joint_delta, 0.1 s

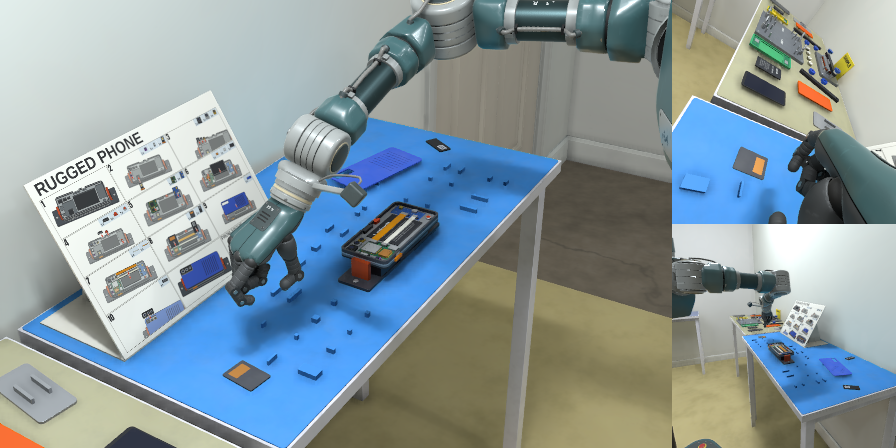R joints 87 25 -106 81 73 -36 26, 631 40 90, 2 1 -100, 74 67 2, 28, tips 16 17 106, 16 76 107, 6 44 74, -10 40 66, -22 39 60. Torso joints 700. Base. Camera 456 1052 799, 7 -86 -50, -100 -6 -3

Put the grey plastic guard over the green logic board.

R456415535348658502246501t500500499i500500500m500500499r500500499l500500500 B500500500
